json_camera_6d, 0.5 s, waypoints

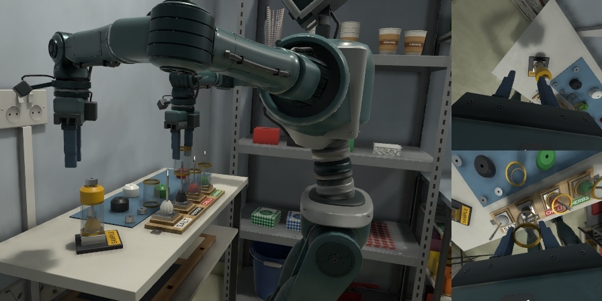R -122 8 1020, -4 98 17, 44 -14 89, 49. L -303 15 723, -5 98 18, -24 -18 95, 47. Base. Camera 369, 5 -98 -18
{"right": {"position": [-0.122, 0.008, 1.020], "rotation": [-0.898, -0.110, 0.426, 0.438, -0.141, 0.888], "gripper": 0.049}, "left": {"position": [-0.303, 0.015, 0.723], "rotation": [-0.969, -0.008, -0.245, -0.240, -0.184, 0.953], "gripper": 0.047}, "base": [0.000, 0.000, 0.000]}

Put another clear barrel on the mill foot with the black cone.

{"right": {"position": [-0.124, 0.077, 1.032], "rotation": [-0.898, -0.111, 0.426, 0.439, -0.138, 0.888], "gripper": 0.043}, "left": {"position": [-0.303, 0.015, 0.723], "rotation": [-0.969, -0.008, -0.245, -0.240, -0.184, 0.953], "gripper": 0.047}, "base": [0.000, 0.000, 0.000]}
